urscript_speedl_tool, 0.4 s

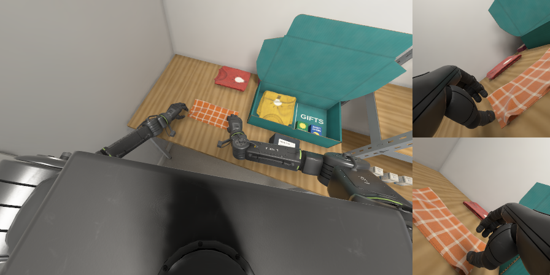R 114 615 347, -7 88 47, 5 -47 88, 33, tips 12 17 104, 17 62 105, 3 63 105, -10 63 102, -23 64 92. L -114 619 418, 39 82 42, -42 56 -72, 23, tips 13 -21 105, 18 -57 106, 3 -57 105, -11 -58 102, -24 -59 92. Base. Camera 1489, 0 91 41, 100 0 0

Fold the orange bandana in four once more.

speedl(in_tool([0.031, 0.030, -0.021, 0.25, 0.15, -0.48]), a=5) # right
rq_move(121) # right
set_thumb([0.000, -0.010, 0.000]) # right
set_index([0.000, 0.011, 0.000]) # right
set_middle([0.000, 0.008, 0.000]) # right
set_ring([0.000, 0.008, 0.000]) # right
set_little([0.000, 0.011, 0.000]) # right
speedl(in_tool([-0.025, 0.030, -0.045, 0.08, 0.08, 0.20]), a=5) # left
rq_move(181) # left
set_thumb([0.000, 0.000, 0.000]) # left
set_index([0.000, 0.000, 0.000]) # left
set_middle([0.000, 0.000, 0.000]) # left
set_ring([0.000, 0.000, 0.000]) # left
set_little([0.000, 0.000, 0.000]) # left
set_base([0.000, 0.000, 0.000])
